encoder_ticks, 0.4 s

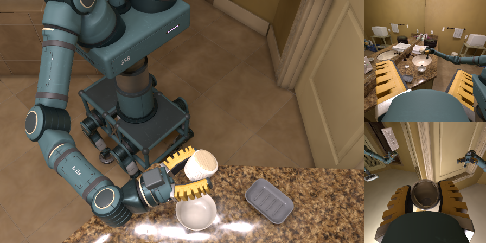R joints 65 107 112 77 146 -60 100, 655 -299 278, 44 85 27, -89 46 0, 49. L joints 21 19 3 100 65 83 51, 541 195 470, 18 -98 -7, -98 -18 -11, 87. Torso joints 217. Camera 834 -550 890, -39 42 -82, 72 70 2
2791,3267,3318,2925,3707,1361,3190,49,2286,2268,2086,3181,2791,2996,2631,87,217

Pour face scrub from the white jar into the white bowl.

2785,3242,3342,2955,3692,1385,3248,40,2287,2266,2086,3183,2791,2997,2630,87,217
